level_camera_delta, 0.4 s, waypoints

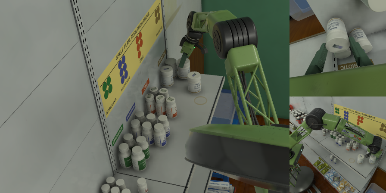R 69 1053 1596, -31 94 14, -40 0 -92, 59. Base. Camera 1145, -7 61 79, 99 11 0

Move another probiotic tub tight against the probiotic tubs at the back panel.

R498509502500500500492 B500500500
